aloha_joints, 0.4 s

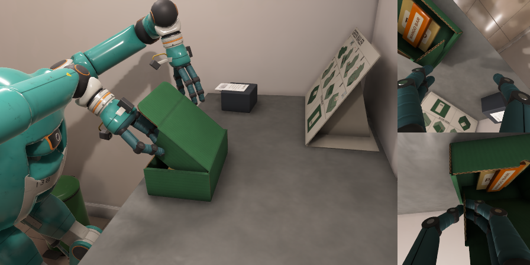R joints 134 66 -79 131 63 -90 10, 534 -96 974, 74 0 -67, 4 100 5, 0, tips 0 -6 145, 12 8 145, -12 7 146. L joints 135 72 -73 102 102 -97 9, 534 180 1003, 22 -1 -98, -59 80 -14, 112, tips 0 65 145, 12 -64 147, -12 -64 147. Torso joints 330. Base. Camera 784 -684 1321, -23 87 -44, 97 22 -7
[2.352, 1.264, -1.267, 1.785, 1.785, -1.700, 0.152, 0.89, 0.000, 0.065, 0.145, 0.012, -0.064, 0.147, -0.012, -0.064, 0.147, 2.343, 1.143, -1.371, 2.290, 1.103, -1.572, 0.183, 0.00, 0.000, -0.006, 0.145, 0.012, 0.008, 0.145, -0.012, 0.007, 0.146, 0.330, 0.000, 0.000, 0.000]

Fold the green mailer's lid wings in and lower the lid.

[2.319, 1.135, -1.311, 1.310, 2.066, -1.772, 0.396, 0.89, 0.000, 0.065, 0.145, 0.012, -0.064, 0.147, -0.012, -0.064, 0.147, 2.342, 1.143, -1.372, 2.289, 1.102, -1.571, 0.183, 0.00, 0.000, 0.020, 0.129, 0.012, -0.014, 0.132, -0.012, -0.019, 0.130, 0.329, 0.000, 0.000, 0.000]
